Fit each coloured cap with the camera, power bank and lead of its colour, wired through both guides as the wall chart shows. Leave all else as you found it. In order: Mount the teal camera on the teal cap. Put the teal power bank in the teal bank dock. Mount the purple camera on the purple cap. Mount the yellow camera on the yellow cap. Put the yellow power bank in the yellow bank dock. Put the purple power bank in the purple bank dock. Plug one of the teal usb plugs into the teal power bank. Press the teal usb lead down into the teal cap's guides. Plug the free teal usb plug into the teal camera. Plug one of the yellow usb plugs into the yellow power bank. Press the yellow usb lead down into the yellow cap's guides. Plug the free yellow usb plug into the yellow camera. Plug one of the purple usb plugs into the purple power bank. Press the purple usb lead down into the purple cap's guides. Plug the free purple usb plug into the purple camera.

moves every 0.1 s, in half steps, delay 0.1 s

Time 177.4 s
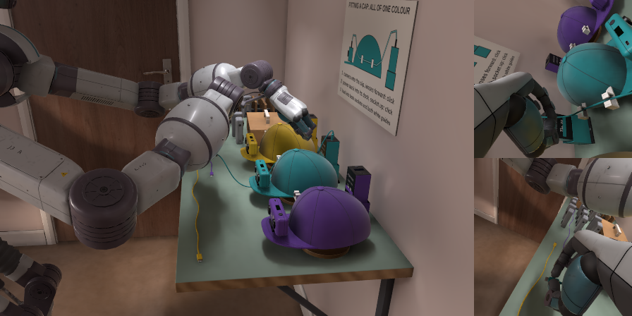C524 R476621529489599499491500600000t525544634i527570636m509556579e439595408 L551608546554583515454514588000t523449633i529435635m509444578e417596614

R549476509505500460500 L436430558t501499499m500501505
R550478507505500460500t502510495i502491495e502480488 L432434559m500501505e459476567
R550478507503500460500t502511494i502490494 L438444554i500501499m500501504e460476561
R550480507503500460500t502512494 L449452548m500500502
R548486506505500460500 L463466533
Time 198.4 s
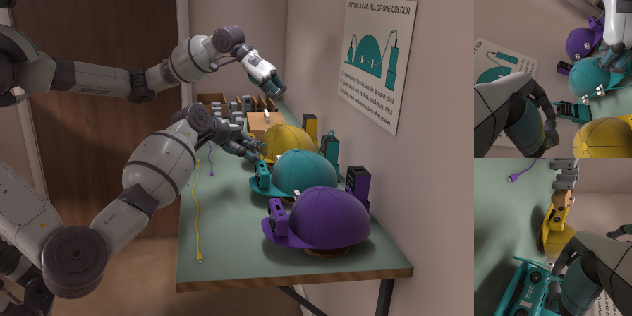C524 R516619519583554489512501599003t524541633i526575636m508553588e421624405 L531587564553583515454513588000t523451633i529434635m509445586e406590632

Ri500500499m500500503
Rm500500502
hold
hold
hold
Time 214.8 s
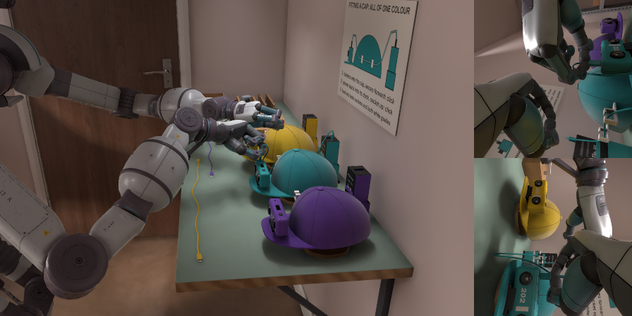C524 R519615517583550474541478589000t524550633i529566635m509556579e417634414 L535603543594530487493558581000t523450633i528434635m509445586e390609636

R500504500t501502497i500496497m500500503
R500500500t500494499i499506499m500500507
Rt500489500i498512500m500497511
Rt501488501i498513501m500498510
Rt500492501i498510500m500500507
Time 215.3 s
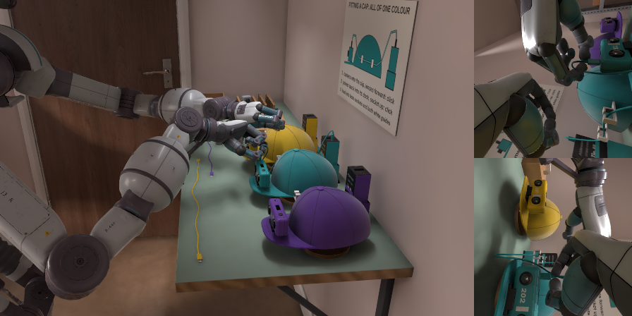C524 R519615517583550475541478589005t524539633i526577635m509553590e417634414 L536603543594530487493558581000t523450633i528434635m509445586e390609636

Rt500497501i499503500
Rm500501502
hold
R494498503 L499486494498498502500t501500500i501500500
R485492506 L495458489493496507500t500506500i499494500m500500503e498564457
R477490509 L494438487488494513500t500513501i499487500m500500506e502576440
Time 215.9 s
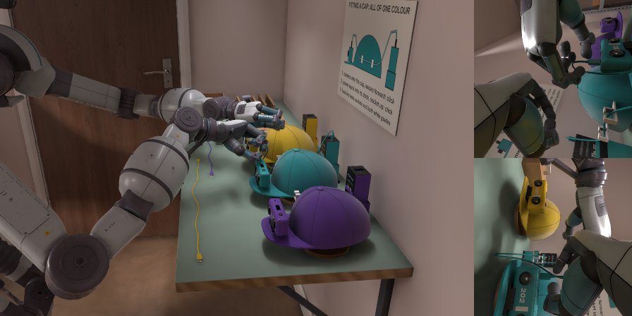C524 R517615518583550475540478589008t524538634i526579635m509554593e417634414 L535600542594532487491559580000t523451633i529432635m509445586e390615632

R473486506 L493424491486492516500t500514500i497486500m500500507e511566435
R460482509 L488416484483490520500i498491500e525564421
R449476505 L485402478481486524500t501504500e538552412
R443472492500498502500 L477404463478484525500
R445470472499496504500t500499500i500501500 L468420449476484525500t500499500
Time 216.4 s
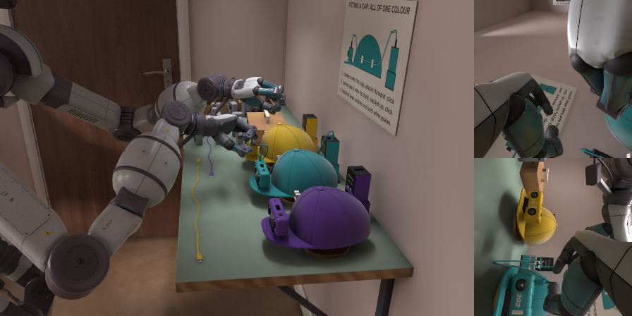C524 R509610520583550475540478589008t524538634i526579635m509554593e416635414 L533581538589545489475566571012t524465633i526419635m509446593e397628614

R454472449499494508500 L455448429476486525500t500499500i500501500
R463474430498492512500 L447468416478486525500
R478476408496490514500 L440484403478486525500
R486478391496486516500 L437492397478484527500
R494480382496484518500 L434498392478486527500e523520400
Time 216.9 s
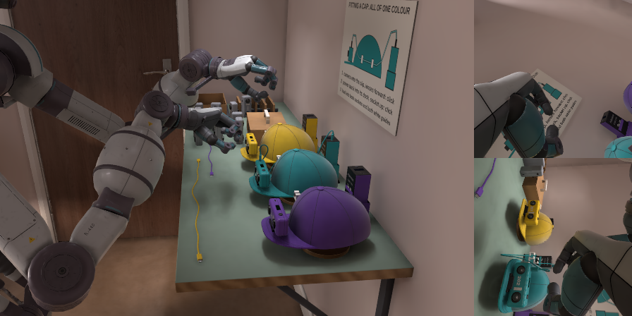C524 R499604504581556479535482592009t524537633i526580635m509554593e413628395 L520571520578562488452570553011t524464633i526420635m509446593e404636588

R494478380498484518500 L434498392478486527500e530492445
R496478380498486518500 L433498396478486525500e537466483
R496480382498486518500 L435498400478486525500e545452498
R498480383497486520500 L435498400478488527500e549442496
R498480381497484520500 L437502401478488527500e551436493
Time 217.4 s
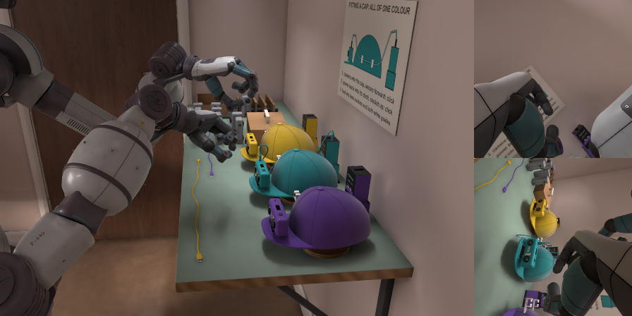C524 R496599476574566488525489596009t524537633i526580635m509554593e401610366 L503571495564575484431565532010t524464633i526420635m509446593e413630580

R498478379498484518500 L442512405478488527500e547438494
R496480378498484518500 L447530414476488527500e541446497
R496480380498486518500 L453550427476488527500e530454504
R498478383496486518500 L460570438476488527500e513482496
R498480383496486518500 L467588447478488527500e489526474
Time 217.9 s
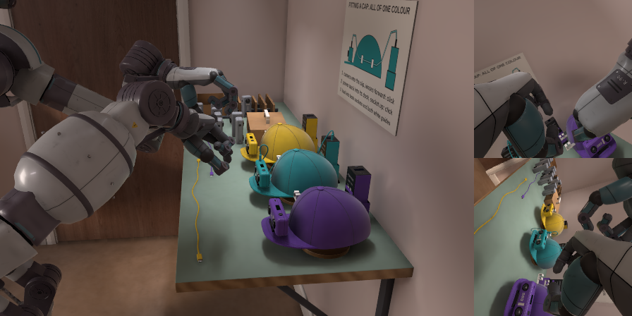C524 R494595447564576496513494599009t524537634i526580635m509554593e386592346 L488579473548584474415552511010t524464633i526420635m509446593e421618579

R498480381498484518500 L470602452478488529500e470564456
R498480379497486520500 L472606454478486527500e456576452
R498480381497486520500 L472606454476486527500e450576455
R498480383496486518500 L472608456476486525500e445574456
R497482385496486518500 L473610458478488525500e441574458
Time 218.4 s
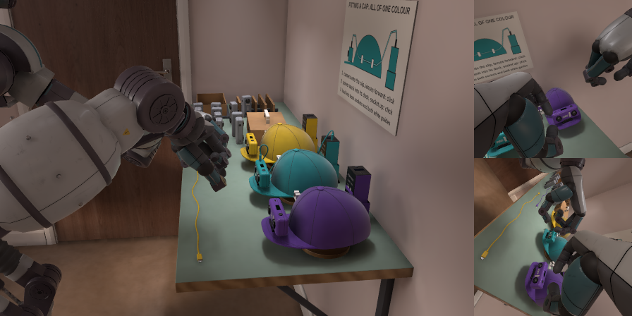C524 R492590418553585501501498600009t524537634i526580635m509554593e377582339 L480604460531587462405531492010t524464633i526420635m509446593e411635569

R500482397496488516500 L472608456478488525500e439570458
R500486413496490514500 L474604456478488525500e437564459
R500492437497492510500 L475596460481488524500e440556466
R500494456497496508500 L478580467483490520500e447544471
R501498476 L483560478488492515500e460532481
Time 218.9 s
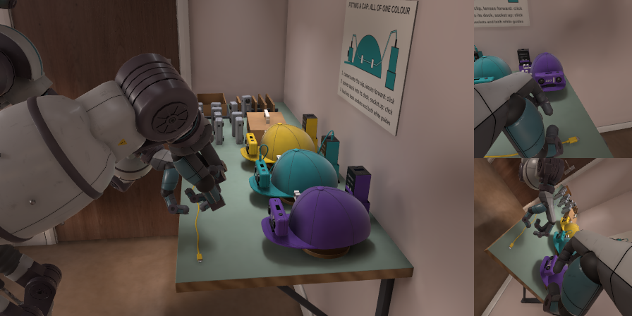C524 R491586397543590505491499600009t524537634i526580635m509554593e377578338 L472630449517584449403507479010t524464633i526420635m509446593e396651559

L490540485491494509500e474522486
R500500500500500500500 L495520491
hold
L500500500500500500500
hold
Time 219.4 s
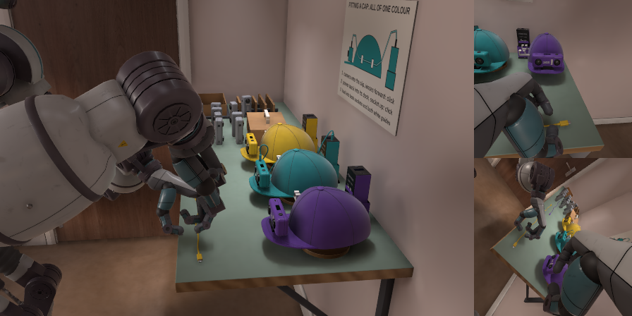C524 R491586395542591504491500600009t524537634i526580635m509554593e377578338 L470637446515582445403501475010t524464633i526420635m509446593e392654558

hold
L512514483500504500500t500498500i500502500
L527530465500506502500t500498499i500502499m500500499
L532540458500508502500t500500501i500501500m499500500
L527538465t501500500i500501500
L519532476498504500500t501496499i501505499m500500498e501498494
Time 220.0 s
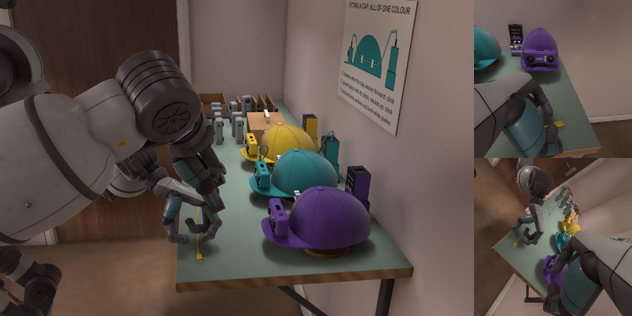C524 R491586395542591504491500600009t524537634i526580635m509554593e377578338 L475643440511582444402499479008t524462633i526421635m508446593e393653554

L510526487t500501500i500500501m501500500
L504520497t500496499i501503499m500500499
L500516498t499501501i499498501m500500501
hold
L500502500m500500501
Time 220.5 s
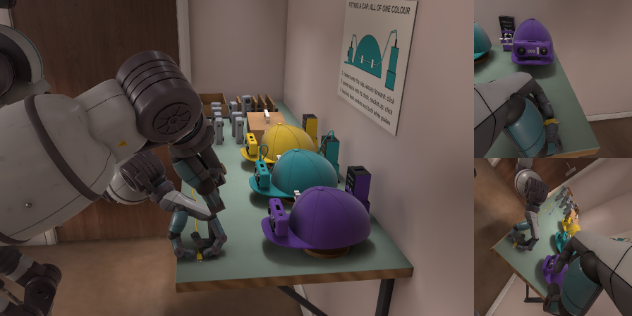C524 R491586395542591504491500600009t524537634i526580635m509554593e377578338 L476648438511582444402499480005t524460633i526424635m508446592e392653554

Li500499500
Lt500502501
hold
Lt499502501
hold
Lt499497500i500503500
Lt499496500i500505500
Lt499496500
Lt500497500i501505500
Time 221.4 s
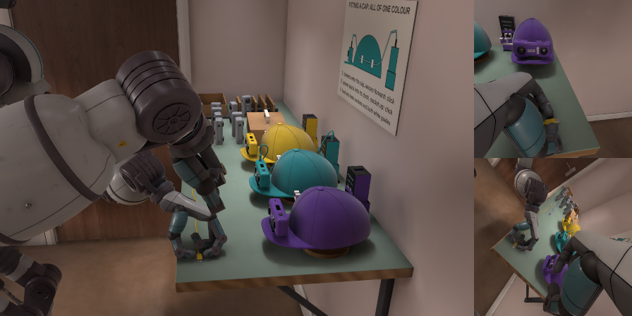C524 R491586395542591504491500600009t524537634i526580635m509554593e377578338 L476648438511582443402499480002t525458633i527425635m508446593e392654554

Lt500497500i501505500
Li500505500
Lt499502500i500501500
Lt499498499i500503498m500500499
Lm500500497
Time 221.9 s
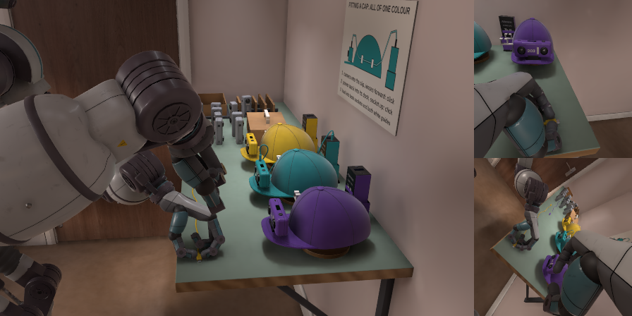C524 R491586395542591504491500600009t524537634i526580635m509554593e377578338 L476648438511582444402499480000t525457633i527430636m508446593e392653554

Lt500496499i501504498m500500496
Lm500500496
Lt500496498i501505498m500500496
Lt500495498
L500500500t500494498i501506497m500500497
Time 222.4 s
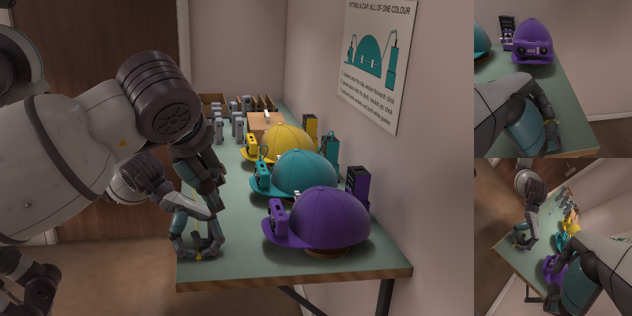C524 R491586395542591504491500600009t524537634i526580635m509554593e377578338 L476648438511582444402499480000t525456633i527430636m509445587e392654554

hold
L502498500t500493497i501507496m500500497
L502492498i501506497m500500497
L500486498t501495498m500500496
L500474500t501495498
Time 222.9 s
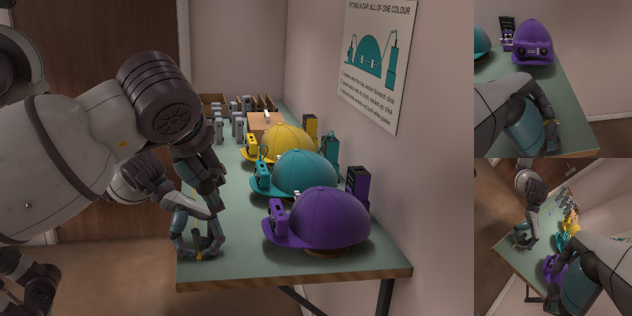C524 R491586395542591504491500600009t524537634i526580635m509554593e377578338 L477646437511582444402499480000t524456633i527430636m509445582e393653553

L500464502m500499497
L501452506500502500500i501505497
L502442512500504500500e529478506
L508430529500508500500
L514422546502512500500t501494498i501506497m500500499
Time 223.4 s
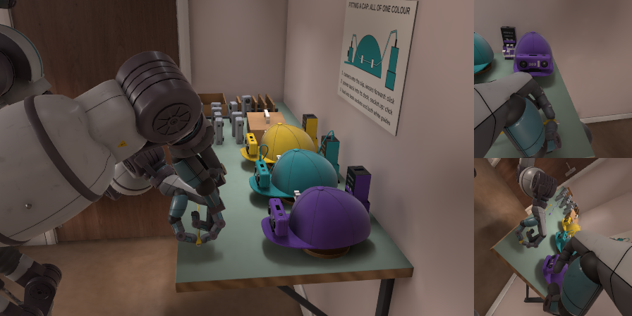C524 R491586395542591504491500600009t524537634i526580635m509554593e377578338 L477634440510582443401500483000t524456633i527430636m509444579e398649554

L520418563502518500500e552448567
L521416569500520500500e560432591
L522414576500522500500e564418609
L520416575500522500500t501493497i501507496e555416604
L522414576500522500500i501508496e543424588
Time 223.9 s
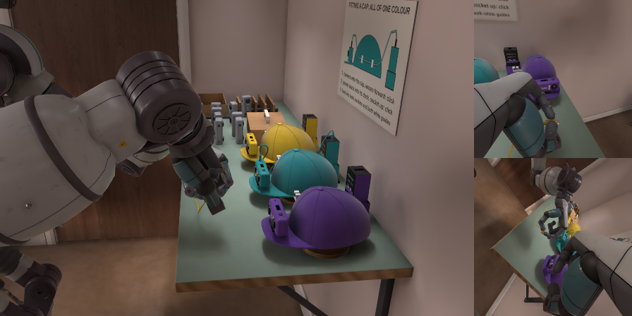C524 R491586395542591504491500600009t524537634i526580635m509554593e377578338 L482614457501582443400500499000t524456633i527430636m509444579e412633575

L522414576500520502500t502491496i502509495e529438568
L522416576500520502500t502490495i502510494e523446558
L522414574500520500500t502489495i502511494e519446551
L522416574500522500500t502490495i502510494e518446549
L522416574500522500500t501493497i501507496
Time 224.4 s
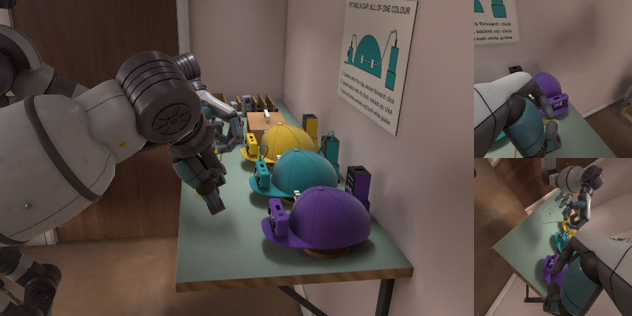C524 R491586395542591504491500600009t524537634i526580635m509554593e377578338 L487592476491582444401501517000t524456633i527430636m509444579e418618589

L521422571500520502500t501494497i501506497
L518428563500518502500t501495498i501505497
L514444548500514500500
L510460534500510500500
L506482517
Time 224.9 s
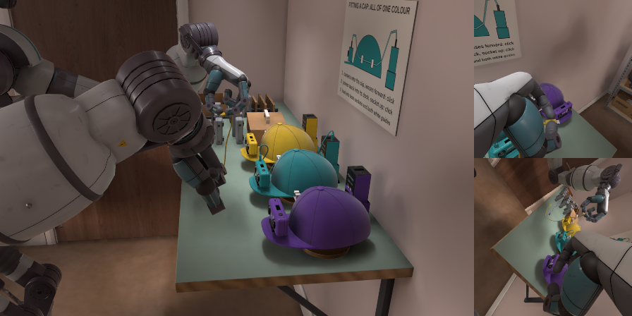C524 R491586395542591504491500600009t524537634i526580635m509554593e377578338 L491576490483582446405500530000t525456633i528430636m509444579e422607596

hold
hold
hold
hold
hold
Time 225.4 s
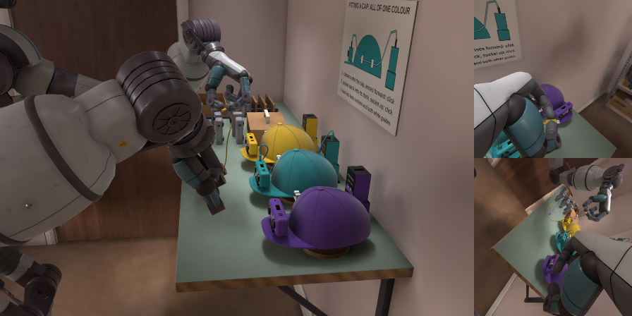C524 R491586395542591504491500600009t524537634i526580635m509554593e377578338 L491576490482582446405500531000t525456633i528430636m509444579e422607596

Le500488516
Le498464542
Le498440560
Lt501494497i500506497e495434564
R500500500 Lt501493497i501507497e494434560
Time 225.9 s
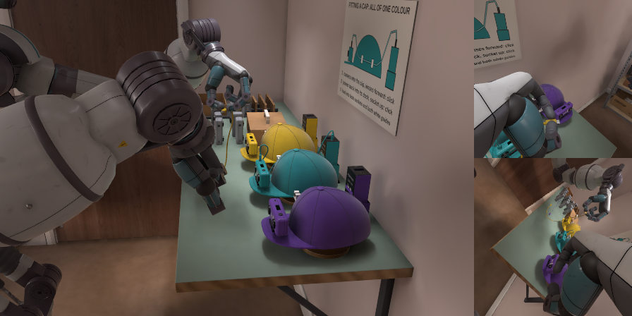C524 R491586395542591504491500600009t524537634i526580635m509554593e377578338 L491576490483583446405500531000t525456633i527430636m509444579e422597606

Lt501492496i501508496e493432556
L500498500t502491496i502509495e493428550
Lt502490495i502510494e492428547
Lt502489495i502511494e492428541
Le491426539
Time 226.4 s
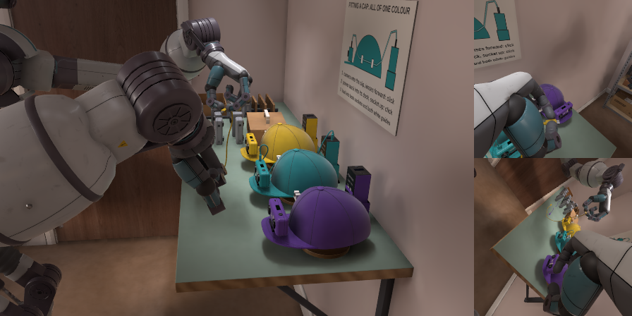C524 R491587395542591504491500600009t524537634i526580635m509554593e377578338 L491576490483582446405500531000t525456633i527430636m509444579e420579618

Lt502490496i502509495e492442527
Lt502489494i502511493
Lt502490495i502510494
Lt501494497i501507496
Lt501495498i501505497
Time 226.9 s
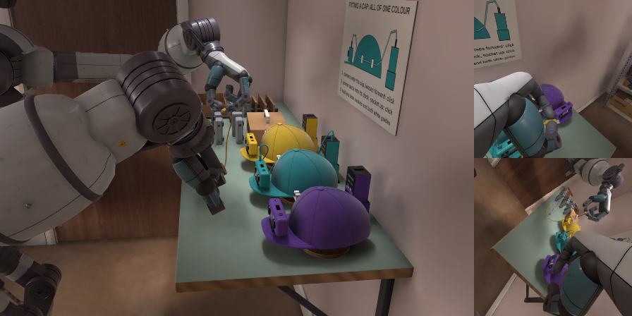C524 R491587395542591504491500600009t524537634i526580635m509554593e377578338 L491576491482582446405500531000t525456633i527430636m509444579e419572621

hold
R497502504
R485514536505510507500
R470530573511520512500
R461542598514526516500
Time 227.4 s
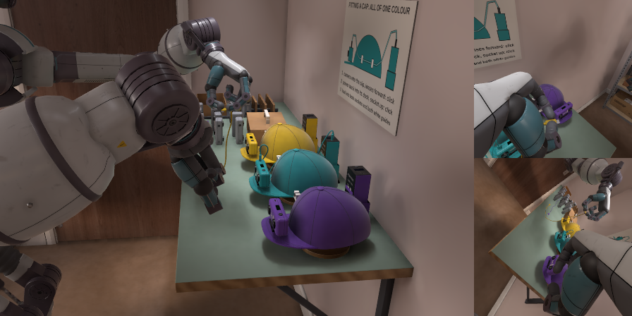C524 R488589401539592504497496600009t524537634i526580635m509554593e375579337 L491576490482582446405500531000t525456634i527430636m509444579e419572621

R458542601514526514500
R460542604516526514500
R460542602516526514500e486504496
R458544601516526516500e494506499
R458542601516526516500
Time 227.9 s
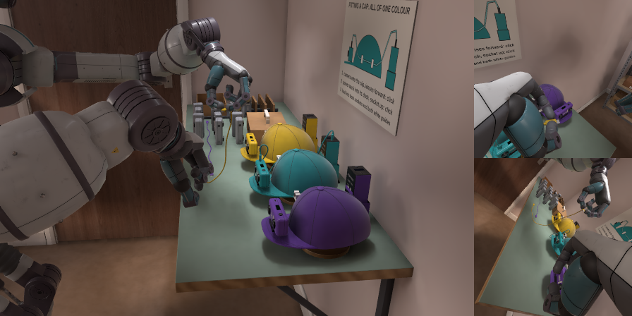C524 R478600427528596507522487597009t524537634i526580635m509554593e372580336 L491576490482582446405500531000t525456634i527430636m509444579e419572621

R458544603516526516500
R458542603516526514500
R460542602516528514500
R460542602516528514500
R462540602516526514500
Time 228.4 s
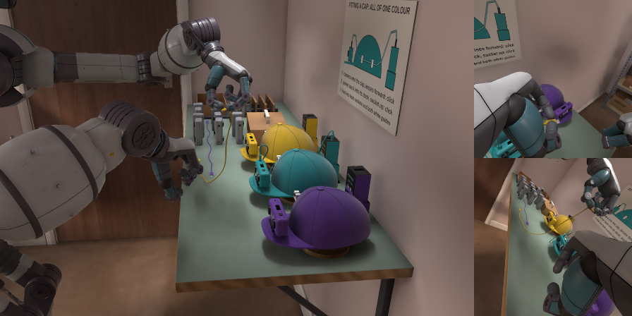C524 R467611452517598514546480586009t524537634i526580635m509554593e375588340 L491576491482582446405500531000t525456634i527430636m509444579e419572621

R466536606516526514500
R472530607516526514500
R477526610516526516500
R483522613514526516500
R487518613514528516500
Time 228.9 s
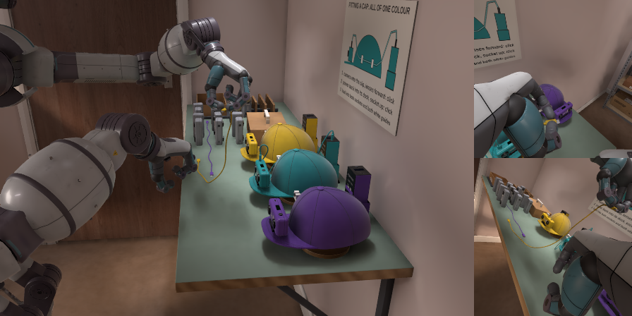C524 R460619480508597524567477571009t524537634i526580635m509554593e387607353 L491576490482582446405500531000t525456634i527430636m509444579e420572621

R489516616514528514500
R491516614514528514500e557580600
R489516616514526514500e552576608
R489516616514526514500e545574615
R489516616514528514500e538576622
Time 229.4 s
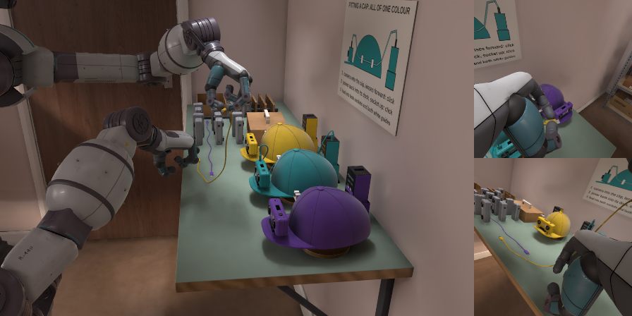C524 R458622509502594534584480550009t524537634i526580635m509554593e401627379 L491575490482582446405500531000t525456634i527430636m509444579e419572621

R489518614514528516500
R489518614514528516500
R493520614514526514500
R495524614514526514500
R501528611512528514500e501548625
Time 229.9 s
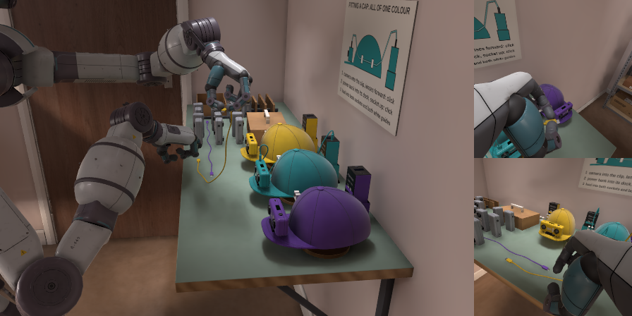C524 R456627538499589546596488526009t524537634i526580635m509554593e406643411 L491576491482582446405500531000t525456634i527430636m509444579e419572621

R506532610512528514500e496540621
R510534608512526514500e489536616
R511534596512524514500e482532605
R509530582511520512500e482526588
R508524560509516507500e486518563
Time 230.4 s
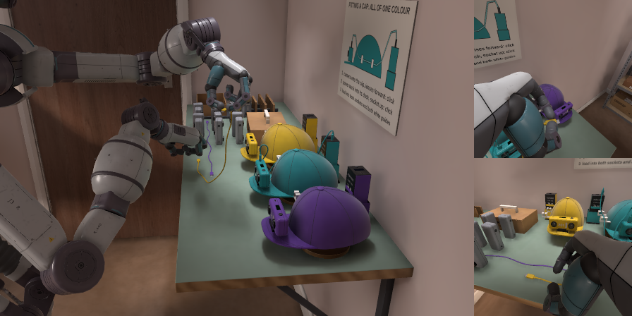C524 R458634564499584555600498504009t524537634i526580635m509554593e404651439 L491576491482582446405500531000t525456634i527430636m509444579e419572621

R507518541505512505500
R505508521
R501504508
hold
hold
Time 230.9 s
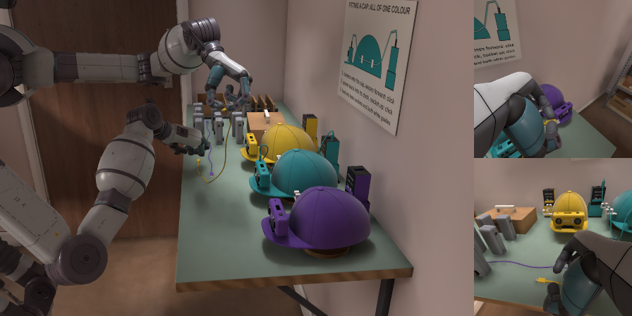C524 R459636570500582557600500499009t524537634i526580635m509554593e403653445 L491576491482582446405500531000t525456634i527430636m509444579e419572621

hold
R508512515502496500500t500501500
R518526531502492500500t500503499i500497499m500500499
R523534539500492500500t500501500i500499500m499500500
R521532537500492498500t500502499i500498499m500500499
R516530530500494498500t501505498i501496498m500500497
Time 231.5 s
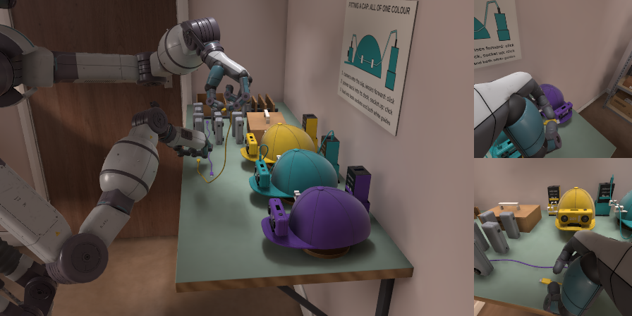C524 R462641575498582557600500504007t524539633i526578635m508554593e403653448 L491576491482582446405500531000t525456634i527430636m509444579e419572621

R513528520502494500500t501508497i501493497m500499496
R508522513t500498501i500501501m500500501
R505520507e499500496
R500514502
R500510500
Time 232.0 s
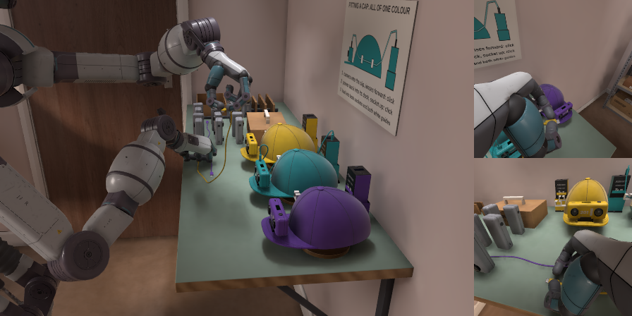C524 R464648580495582558600501507006t524540633i527577635m509554592e403653448 L491576491482582446405500531000t525456634i527430636m509444579e419572621

hold
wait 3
R500504500t500502500i500499500
Rt499505500i500496500
R500502500
Rt499504500i500495500
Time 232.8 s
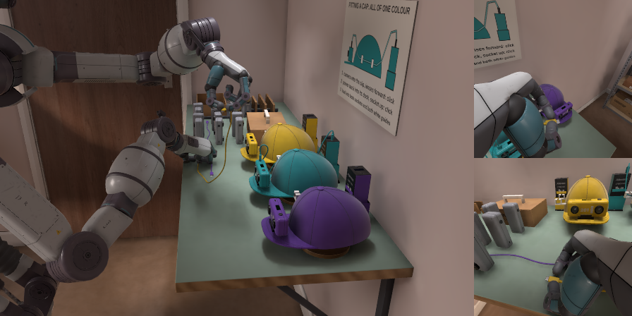C524 R464648579496581558600500507002t525542633i527575635m509554593e402653448 L491575491482582446405500531000t525456634i527430636m509444579e419572621

Rt500503500i501495500
Rt500502500
Rt500502500i501495500
Rt500500499i500499499
Rt500502498i500497498m500500498
Rt500504498i501496498m500500496
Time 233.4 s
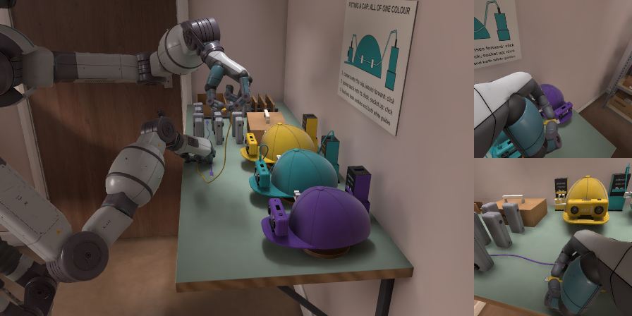C524 R464648579496582558600500507000t525544633i527571635m509554592e402653448 L491576491482582446405500531000t525456634i527430636m509444579e419572621

Ri501495498
Rt500505498m500500496
Rm500500496
Rm500500496
Rt500506498i500494497m500500496
